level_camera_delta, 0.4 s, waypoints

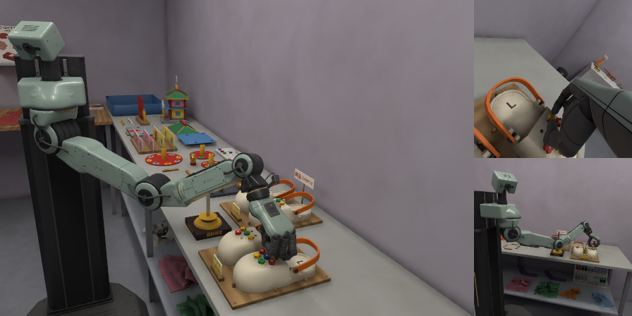R 131 577 855, 0 100 -1, 57 -1 -82, 6, tips 22 37 128, 25 71 131, 8 54 78, -14 51 69. Base. Camera 667, 1 33 95, 100 -4 0

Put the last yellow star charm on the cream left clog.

R501507500500500500494t500504498i500497497m500500500r500500500 B500500500
